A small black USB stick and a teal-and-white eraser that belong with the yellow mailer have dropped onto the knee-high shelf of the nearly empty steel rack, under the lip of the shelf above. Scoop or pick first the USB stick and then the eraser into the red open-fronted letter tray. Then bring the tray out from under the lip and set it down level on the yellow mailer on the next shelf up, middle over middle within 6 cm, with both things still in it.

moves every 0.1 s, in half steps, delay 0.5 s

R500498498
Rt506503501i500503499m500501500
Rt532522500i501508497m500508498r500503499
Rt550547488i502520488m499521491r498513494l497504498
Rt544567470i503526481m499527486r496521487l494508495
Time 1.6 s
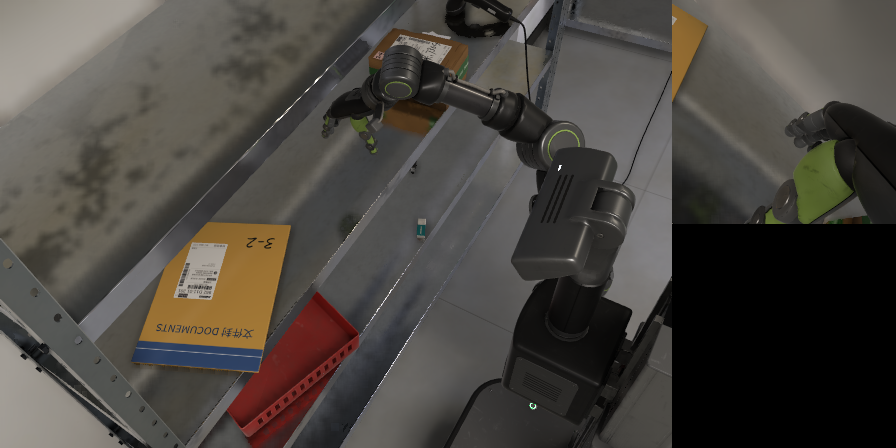C551 R482699467500600500417500556083t516498613i525600610m507602614r489602610l471598591e571694447

Rt512573458i503523481m498524484r494525481l490513489
Rt489553467i502514487m499514489r495518485l491513487
Ri501504496m499508493l494505494
Rt488510495i500502498l498502498
Rt493499505i501493506m500479513r500495503l499498501
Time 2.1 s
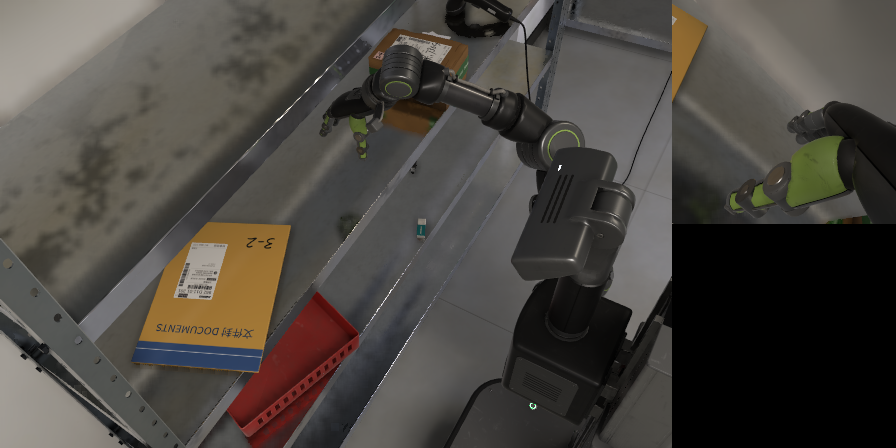C551 R482699467500600500417500556077t548517613i526608606m506612612r488606608l470598590e571694447

Rt492491512i502485512m500432511r502454515l501482512
Rt486484515i502480514m501414479r505422494l509447510
Rt480484512m501438455r505428460l513435483
Rt485487508i500491505m501476461r504463451l511454462
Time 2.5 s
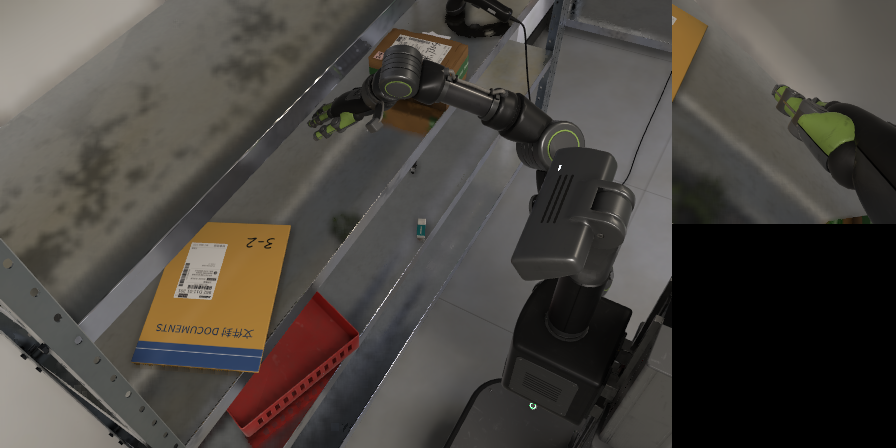C551 R482699467500600500417500556027t561589571i528629590m505636596r482628593l460612579e571694447

Rt491495500i500494502l507483468
Rt496496500m500499494
Rt498498500m500500495r500500496l501500496
R512504502500504502500l500501497
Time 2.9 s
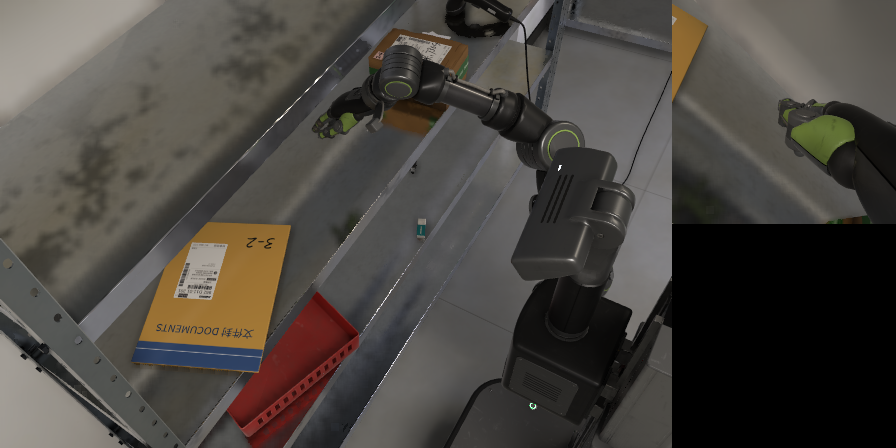C551 R482699467500600500417500556000t550584582i530615602m505570605r484580607l463588592e571694447

R529514510501510506500
R558526521501520510500
R581536530502528514500e603532549
R596544534502532516500e607558564
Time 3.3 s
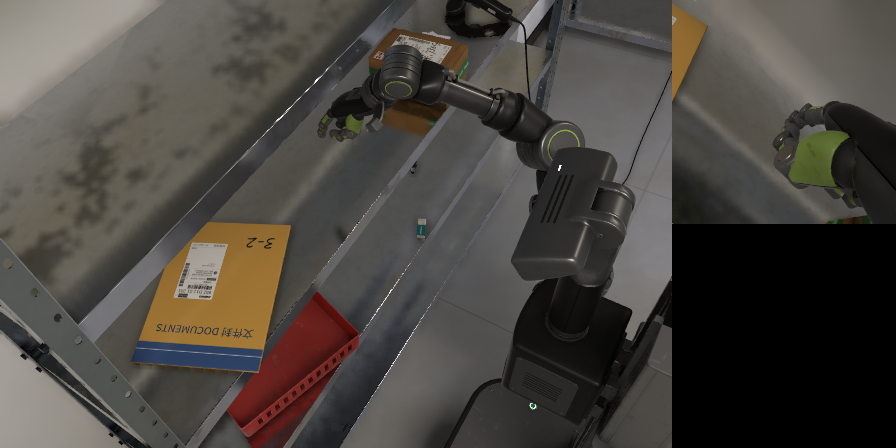C551 R482699467500600500417500556000t534572587i530604607m506546566r488543559l473542557e571694447

R602550539504534519500e600584569
R601554543506536519500e589598560
R599556545506536517500e576608550
R597560549508536517500e568612539
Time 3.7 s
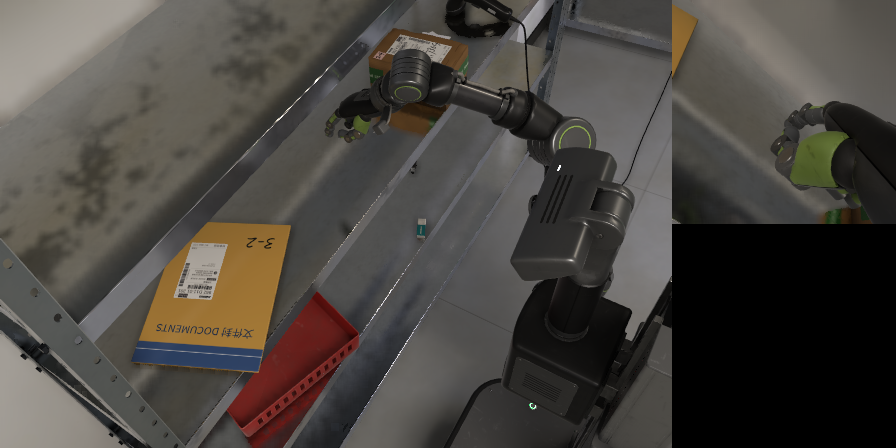C551 R487702469497600500421497561000t533571588i530604607m506546562r488544557l473543554e578694450

R592562552508536515500e563610524
R590566554510536515500e561610510
R588566555510536513500
R583568557510536513500
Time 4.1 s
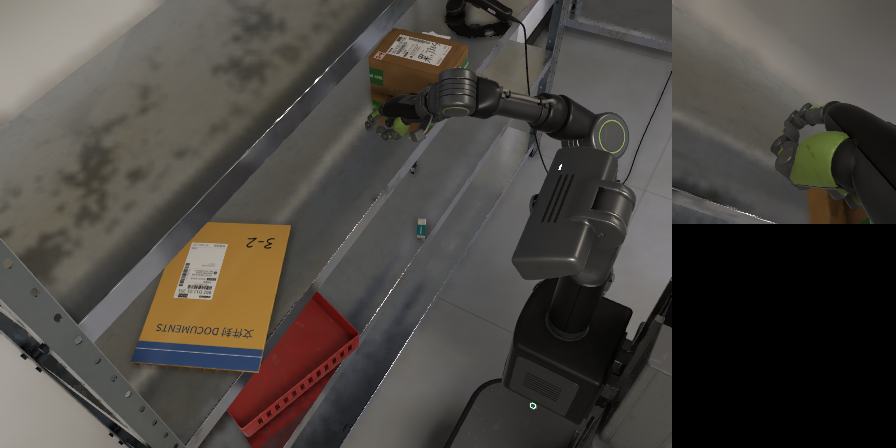C551 R505711477484599504437487576000t533571588i530604607m506546562r488544557l473543554e598708462

R576566556511534511500
R562558548511528509500
R546544536509522505500
R527526522506514503500
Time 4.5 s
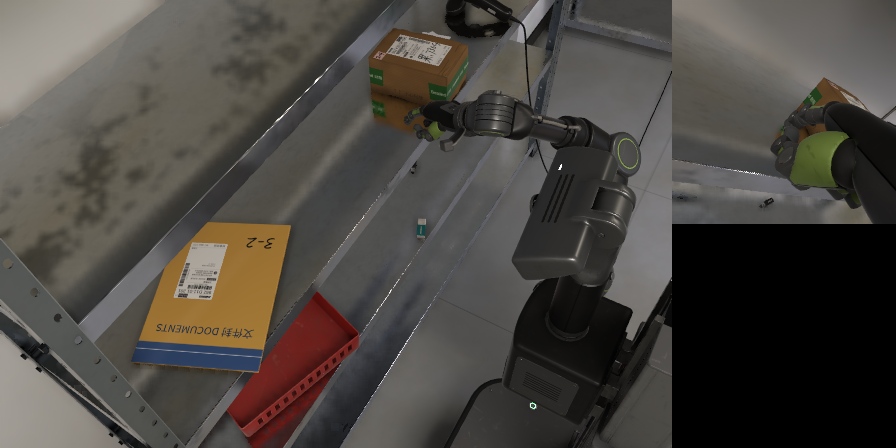C551 R523723487474596514458476588000t533571588i530604607m506546562r488544557l473543554e610730467

R511512509
hold
hold
hold
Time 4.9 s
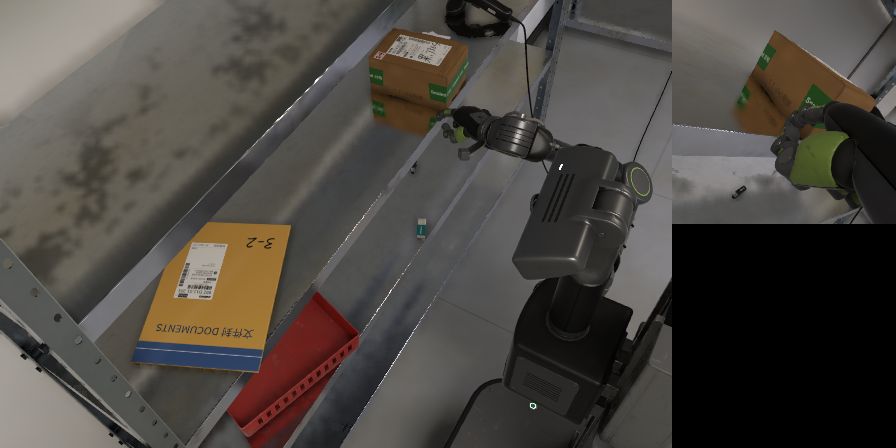C551 R537735498470591527481466592000t533571588i530604607m506546562r488544557l473543554e620749464

R500498498
R500500498
R500506498e500508500
R498520500e500522500
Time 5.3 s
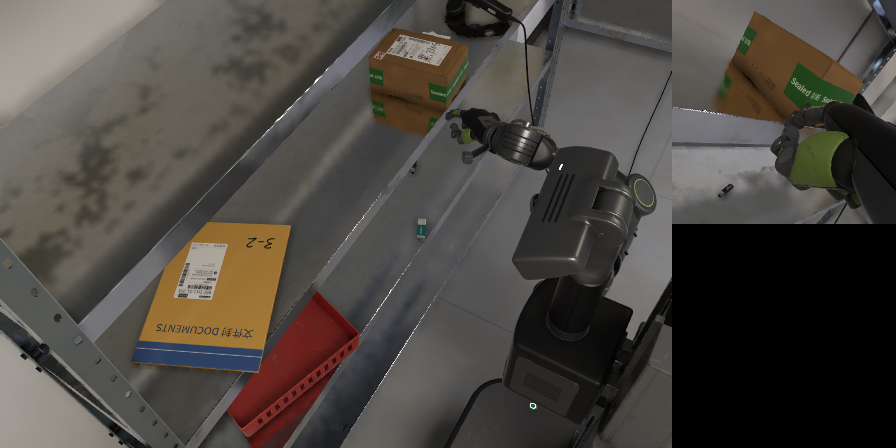C551 R541739501470590531487464592000t533571588i530604607m506546562r488544557l473543554e622753462

R498536500e500536500
R498550500e502548498
R500558498e502556496
R500556498e502556496
R500550498e500552498
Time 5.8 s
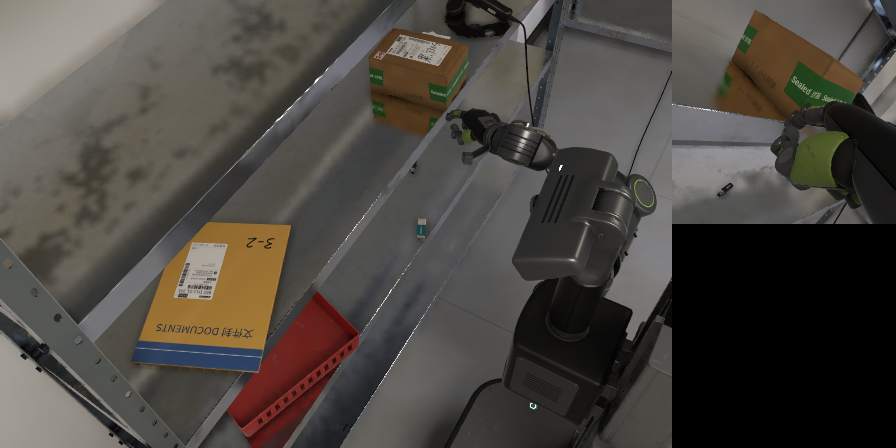C551 R541740501470590531487464592000t533571588i530604607m506546562r488544557l473543554e622754461

R498546498e500548500
R498544500e500546502
R498548500e500548500
R498548498e500550500
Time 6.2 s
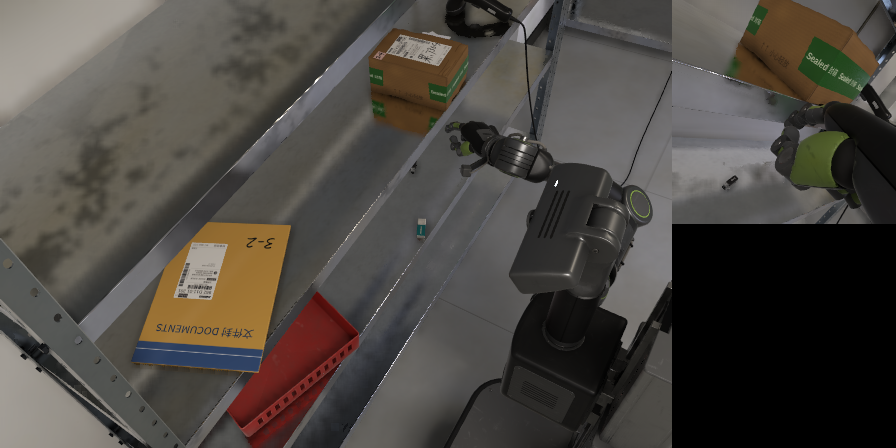C551 R541749501470590531487464592000t533571588i530604607m506546562r488544557l473543554e622762461

R500546498e500548500
R500544498e500548500
R500540500e498546502
R498530500e496536503
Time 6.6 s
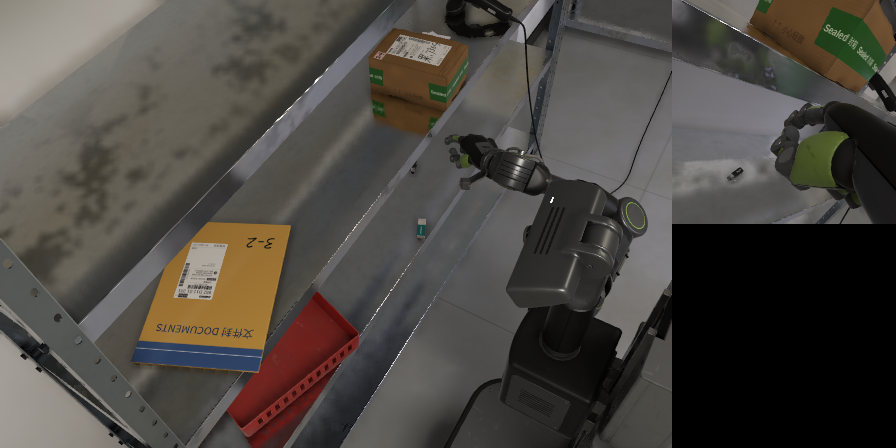C551 R541759501470590531487464592000t533571588i530604607m506546562r488544557l473543554e623772461

hold
hold
hold
hold
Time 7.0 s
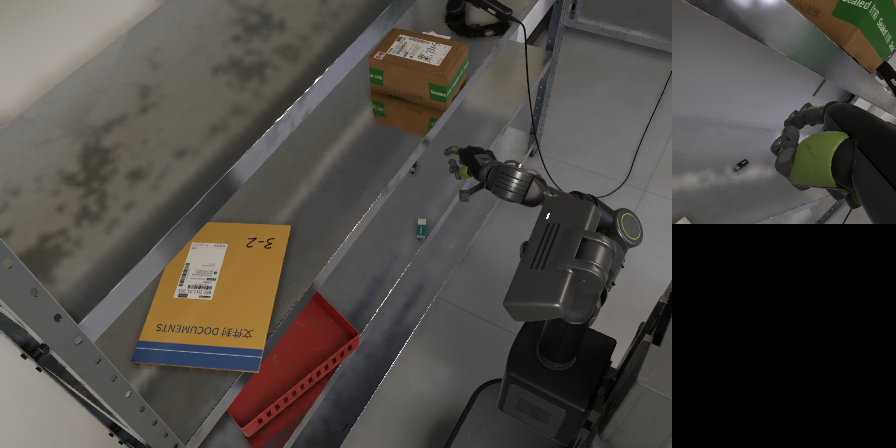C551 R541768501470590531487464592000t533571588i530604607m506546562r488544557l473543554e623781461

hold
R498516514498498498500
R496532532499498496500
R495554558497496492500
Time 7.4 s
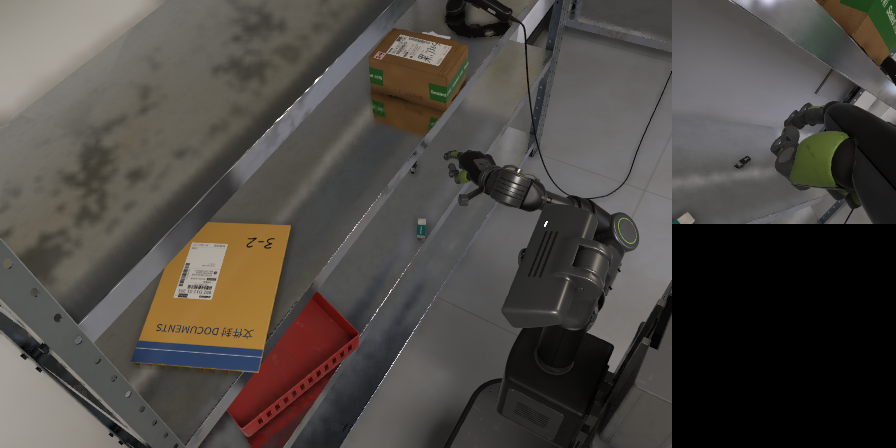C551 R541770501470590531487464592000t533571588i530604607m506546562r488544557l473543554e622785462

R493566574497494492500
R491578584495494489500
R491584588495494489500
R491584590496494487500
R491584590498492488500
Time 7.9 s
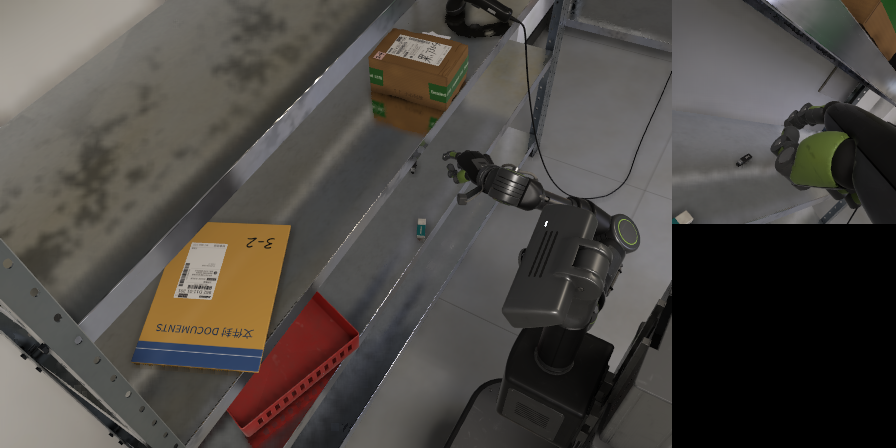C551 R540774505472591530485465593000t533571588i530604607m506546562r488544557l473543554e622786461

R490584592498492488500
R491584590497492490500
R491582590499492490500
R491580588499492490500
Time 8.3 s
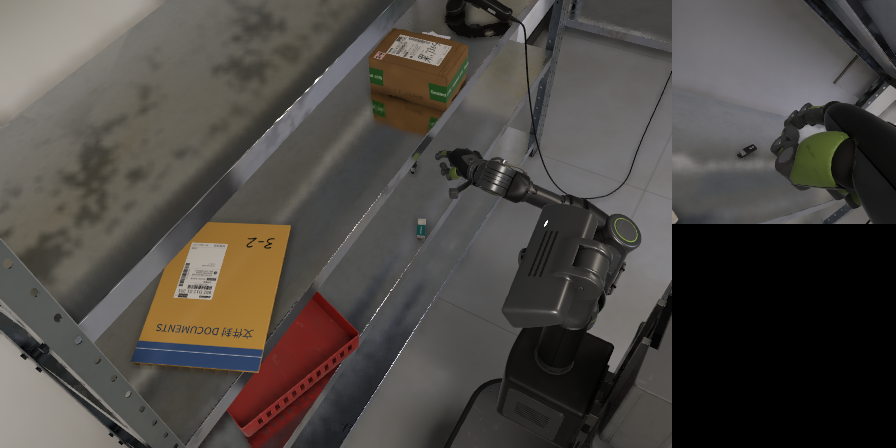C551 R539789521477594525479470593000t533571588i530604607m506546562r488544557l473543554e623787460

R491578586500494488500
R492572580499494490500
R494556564501496492500
R494540546501496494500
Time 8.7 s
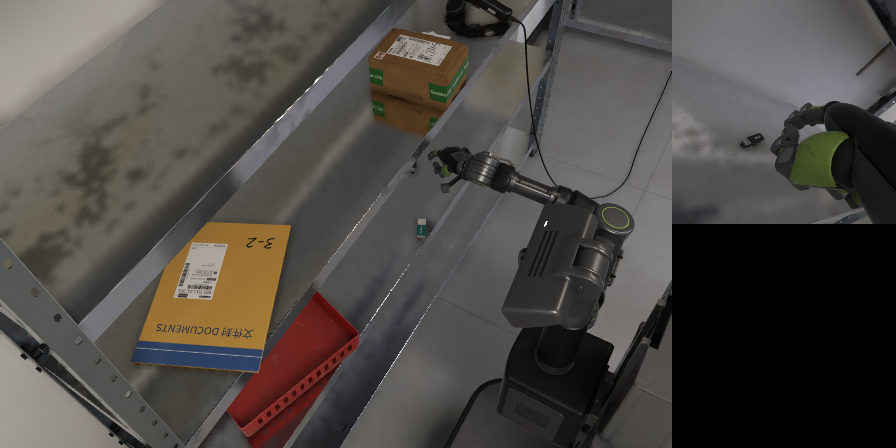C551 R537806538484596522472475593000t533571588i530604607m506546562r488544557l473543554e620781464

R497518524
R497506510
hold
hold
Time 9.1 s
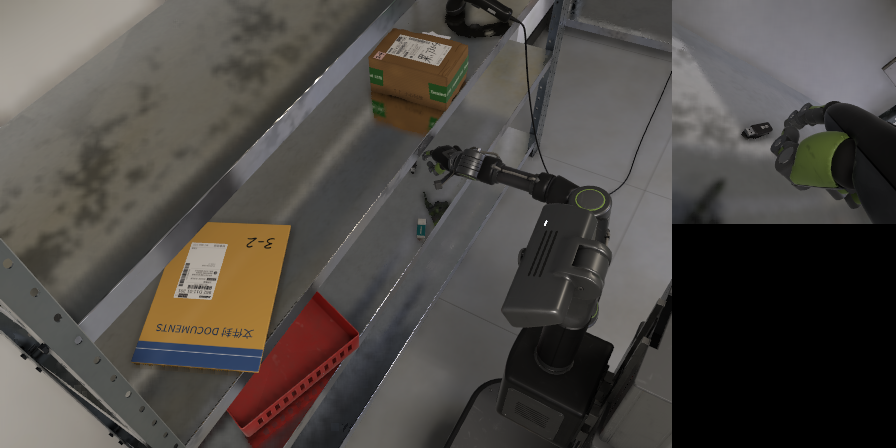C551 R535821554491598520466478591000t533571588i530604607m506546562r488544557l473543554e609772470

hold
hold
R500496498
R501494496
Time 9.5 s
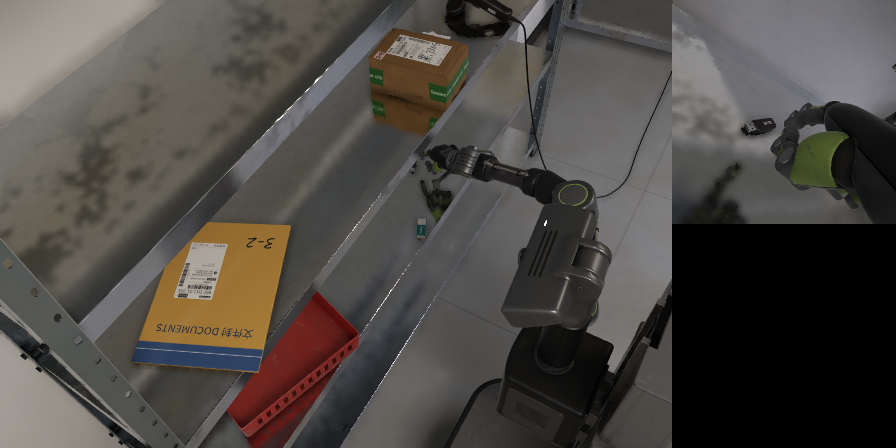C551 R535825559492598520464479591000t533571588i530604607m506546562r488544557l473543554e602769472

hold
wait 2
R489504507
R478510517e463500509
R469520524500498500500e446500511
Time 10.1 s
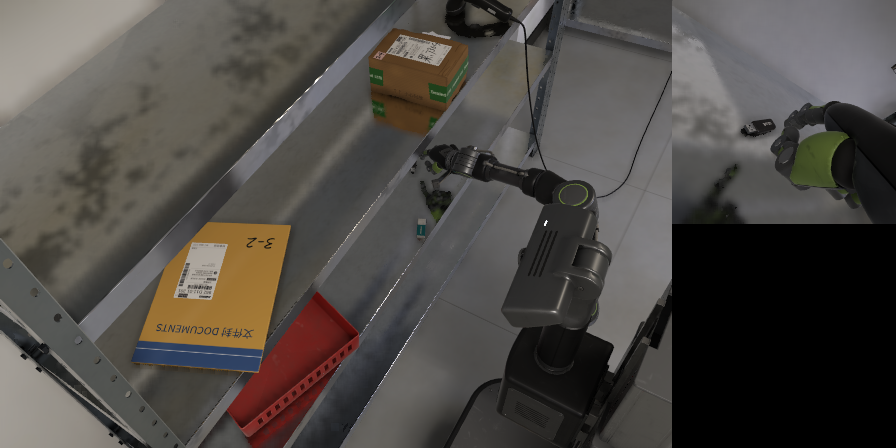C551 R535824558492598520464479591000t533571588i530604607m506546562r488544557l473543554e602769472

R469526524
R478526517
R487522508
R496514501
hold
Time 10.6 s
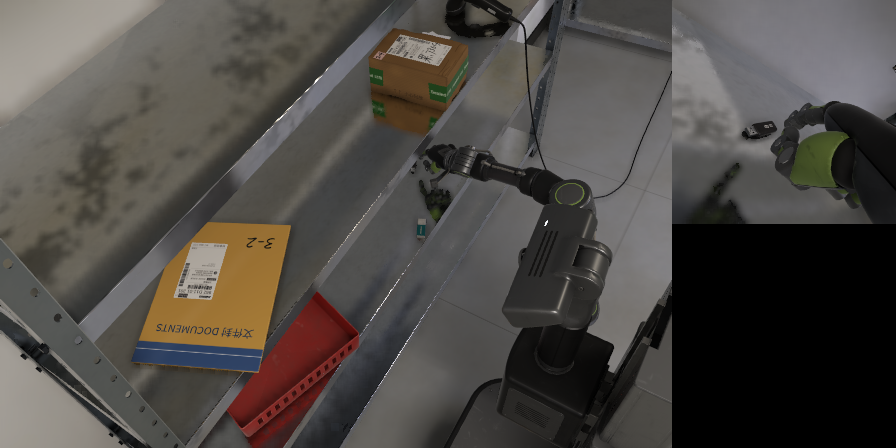C551 R533825560492598520464479591000t533571588i530604607m506546562r488544557l473543554e599769473

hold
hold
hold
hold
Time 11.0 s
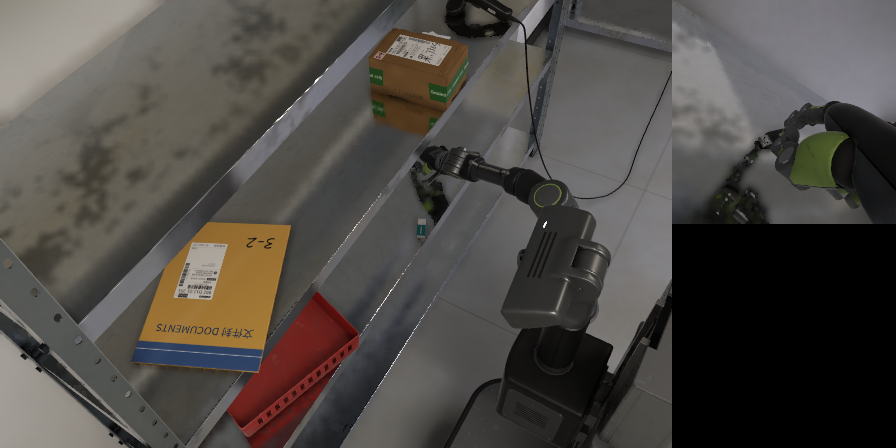C551 R528830563492598519463479591000t533571588i530604607m506546562r488544557l473543554e590769474

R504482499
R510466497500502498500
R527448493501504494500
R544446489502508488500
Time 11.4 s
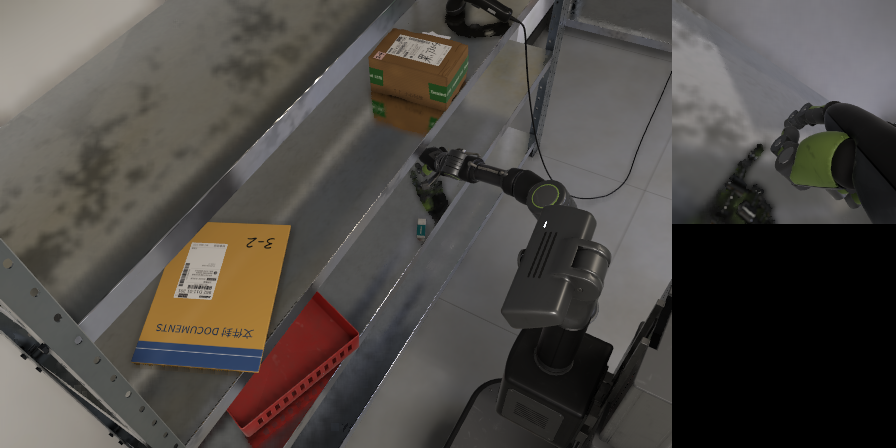C551 R528831564492598520463479591000t533571588i530604607m506546562r488544557l473543554e590770474

R560460485500512484500
R566480486500512482500
R560496487500510484500
R543502491500508488500
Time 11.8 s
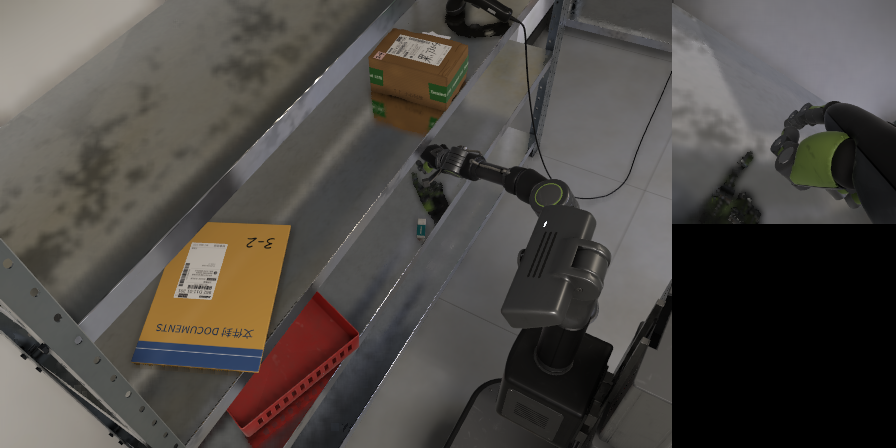C551 R529828563493598520464479591000t533571588i530604607m506546562r488544557l473543554e591769474

R523500493
hold
R502498498
hold
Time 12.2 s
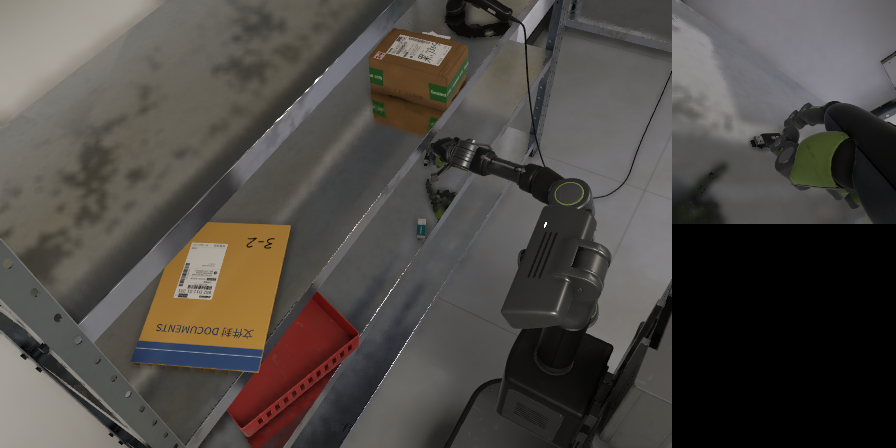C551 R541821562504598521468482593000t533571588i530604607m506546562r488544557l473543554e600767472

hold
R495504507502500500500
R488510517
R482518530504500501500
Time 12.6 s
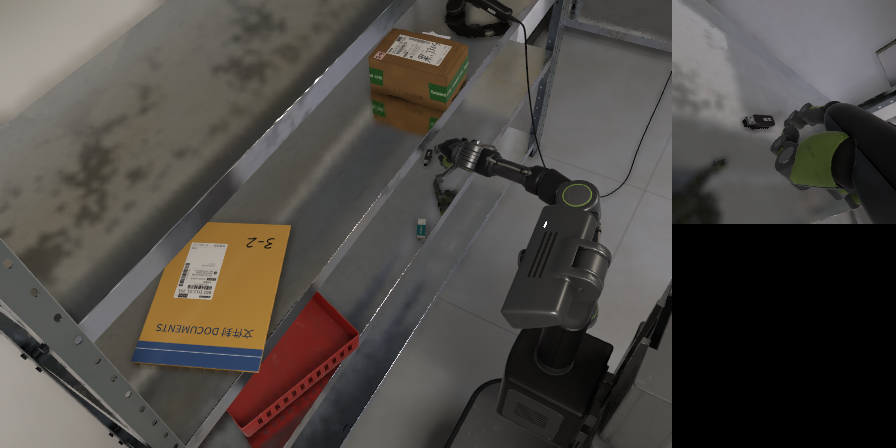C551 R545822561508598520470483594000t533571588i530604607m506546562r488544557l473543554e603769471

R477522535506500503500
R477526535506500503500
R478528529506500503500
R486524518
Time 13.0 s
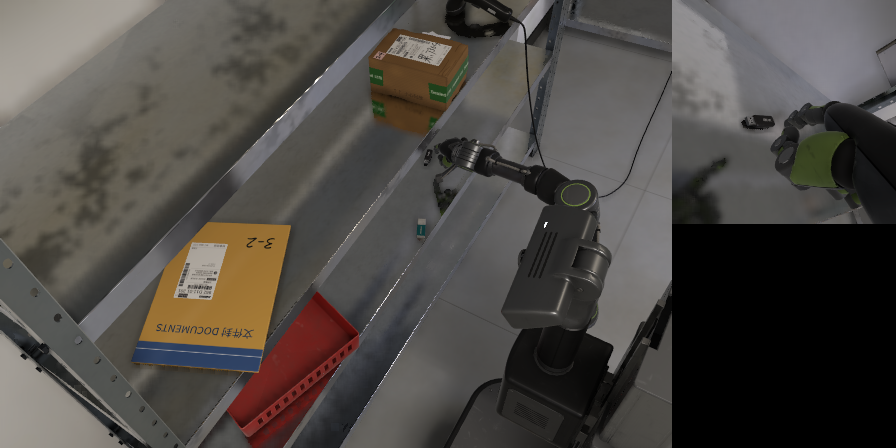C551 R545822562508598521470483594000t533571588i530604607m506546562r488544557l473543554e603768472

R495520507
R500512500
hold
hold
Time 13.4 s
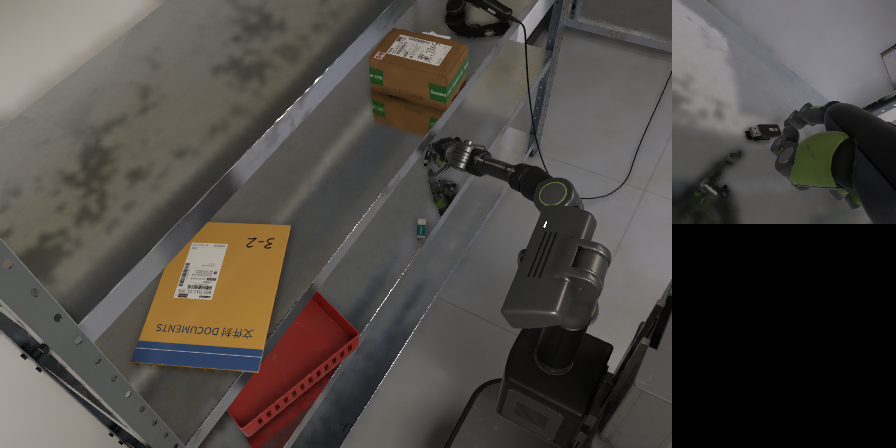C551 R540827568507597523470480593000t533571588i530604607m506546562r488544557l473543554e593767473

hold
hold
R500500498
R500504498
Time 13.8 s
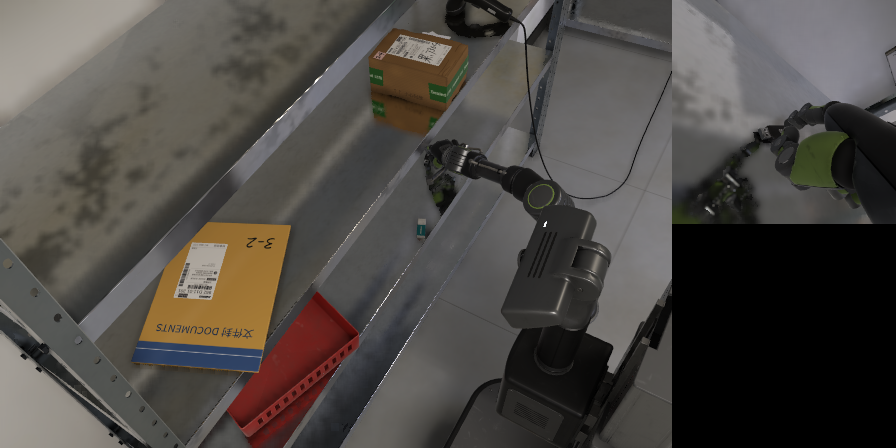C551 R539831570507597524471479593000t533571588i530604607m506546562r488544557l473543554e588769474

R500508498
R500508500
R500508498
R500508498
R500508498
R500508498
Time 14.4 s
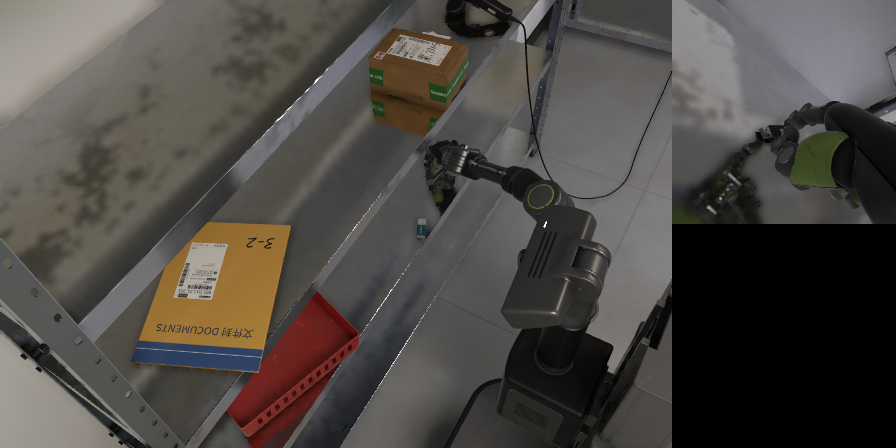C551 R539831570507597524470479593000t533571588i530604607m506546562r488544557l473543554e588769474

R500508498i500499501
R500510498
R500498498i500499501
hold
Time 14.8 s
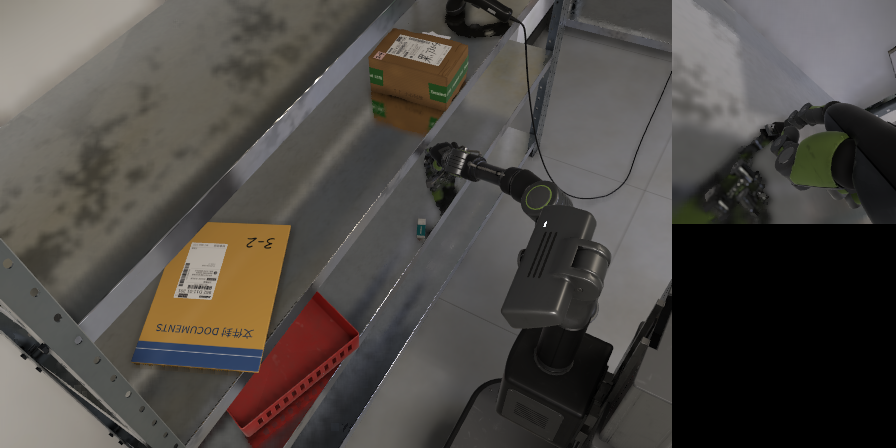C551 R539834570507597524470479593000t533571588i530604607m506546562r488544557l473543554e587770474

Ri500498501
hold
hold
hold
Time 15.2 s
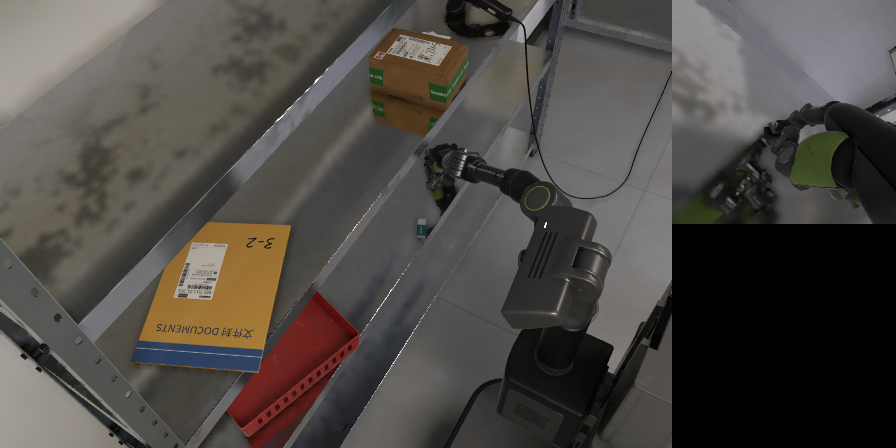C551 R539835570506597525471478593000t533571588i530605607m506546562r488544557l473543554e587770474

R501498496
R502498486
R502500472
R503500460
R502498454
R502498452
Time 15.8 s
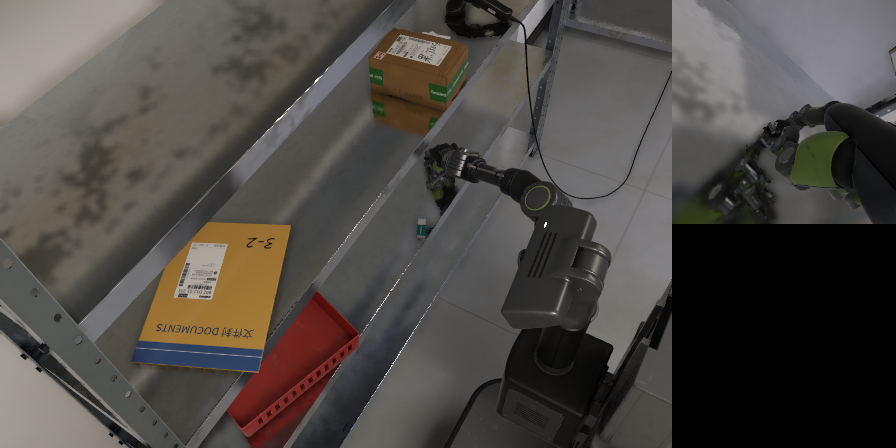C551 R539834570506597525470478593000t533571588i530605607m506546562r488544557l473543554e587770474

R502498450
R502500450i501498500
R502500452
R502500454i500498500
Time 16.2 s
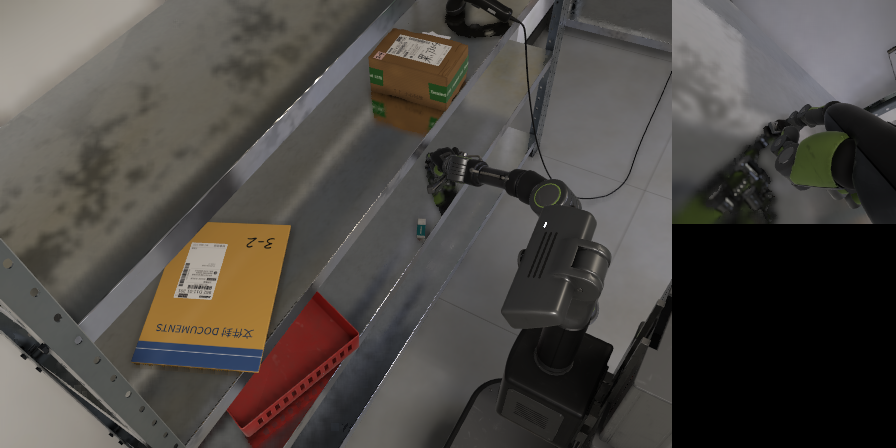C551 R539834565506597525471478593000t533571588i530605607m506546562r488544557l473543554e591769474

R502500452i500498501
R502500454i500497501
R501500460
R502500468i500498501
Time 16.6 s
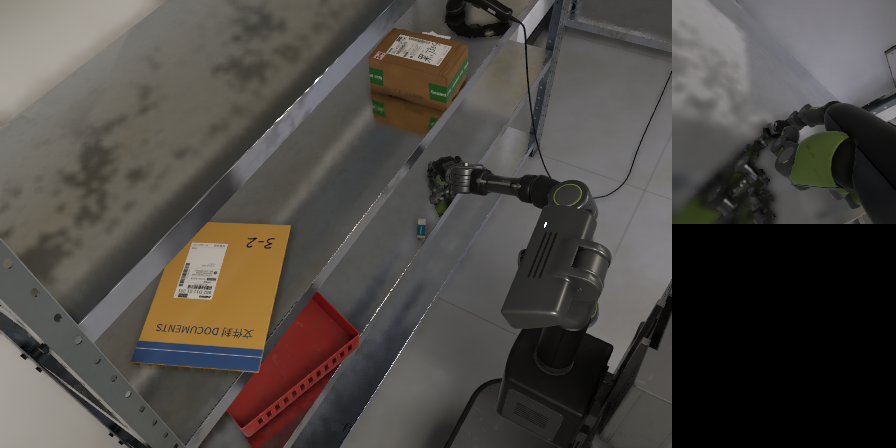C551 R540834556506597525471478593000t533571588i531604607m506546562r488544557l473543554e601769472

R501502476i500498501
hold
Ri500499501
R500500498
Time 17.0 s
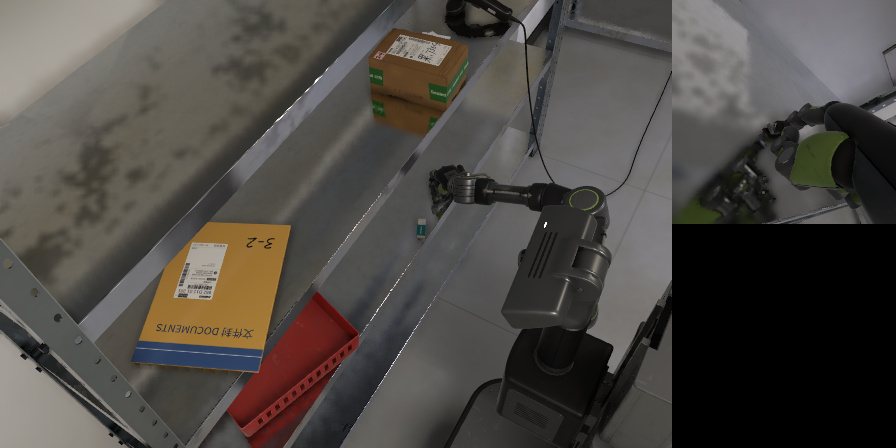C551 R541834547506597525471478593000t533571588i531603607m506546562r488544557l473543554e608773470

hold
Ri500499500
R500490500i499498500
R500470500498498498500
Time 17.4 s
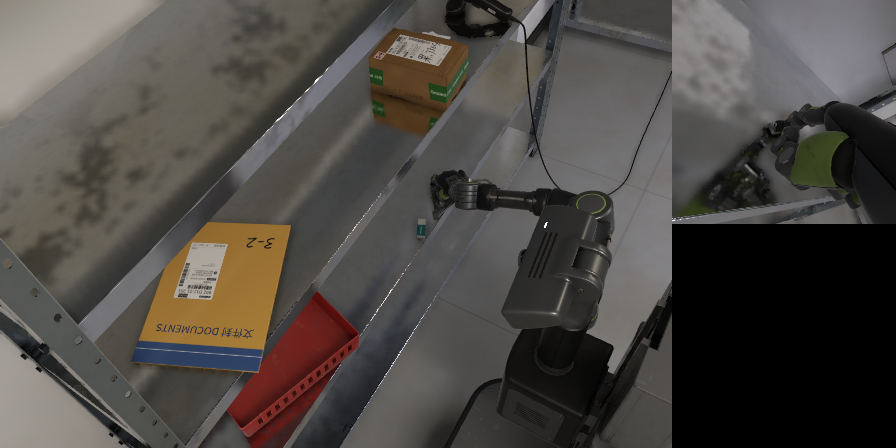C551 R541834543506597525471478593000t533571588i531604607m506546562r488544557l473543554e612775469

R498458504498492498500
R497458512495480495500i500501500
R496472518493468493500
R495482520491462493500
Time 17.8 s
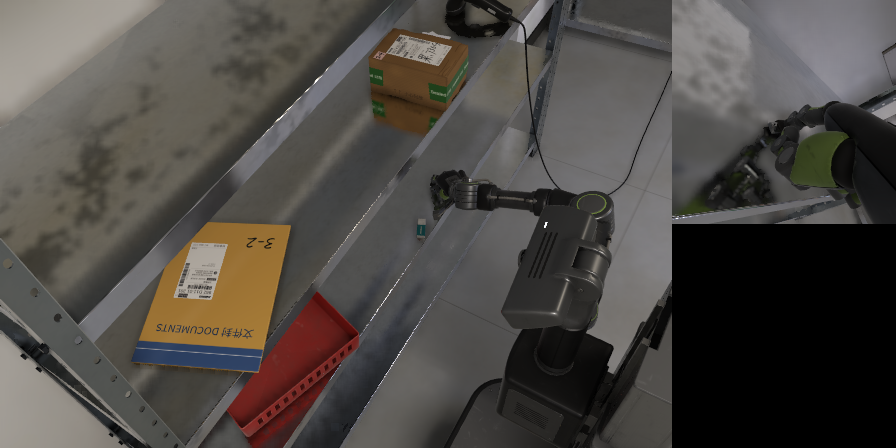C551 R541834543506597525470478593000t533571588i530605607m506546562r488544557l473543554e612776469

R495490520493462493500
R495492520493462493500
R495494520495460491500
R495494520495460491500
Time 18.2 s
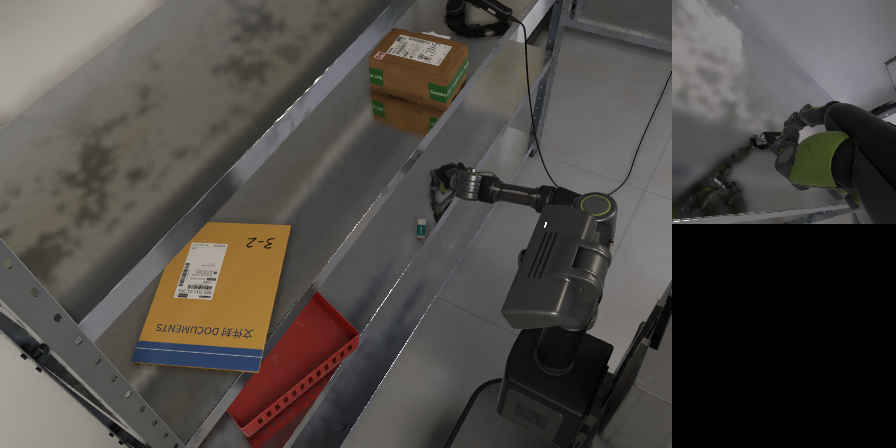C551 R541828545507597523462481591000t533571588i530603607m506546562r488544557l473543554e613776468

R497496520495462489500
R497494520495462489500
R495494520497462490500
R494494517497464492500
